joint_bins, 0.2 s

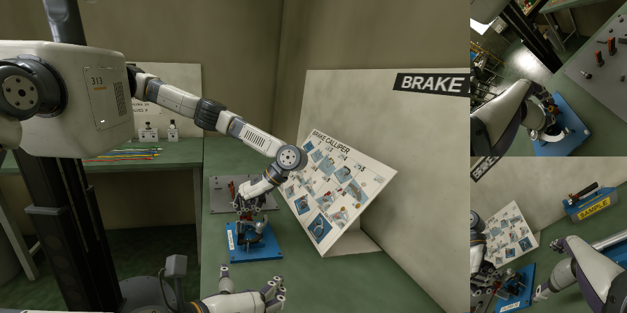R joints -2 40 -4 93 105 -37 5, 538 -264 84, 18 91 -36, 98 -20 0, 96, tips 15 -12 123, 21 106 124, 4 106 125, -13 107 122, -28 104 102. L joints 73 -12 -88 25 101 -107 -141, 534 -26 67, -1 0 -100, 100 0 -1, 18, tips 14 -30 124, 24 -63 125, 6 -64 125, -10 -41 60, -21 -40 54. Torso joints 792. Base. Camera 520 -575 474, -6 93 -37, 100 8 2

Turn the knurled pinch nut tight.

128 128 127 129 127 129 129 255 128 128 128 128 128 128 128 128 128 128 128 128 128 128 128 124 156 138 167 145 157 194 51 128 128 128 128 128 128 128 128 128 128 128 128 128 128 129 128 128 128 128
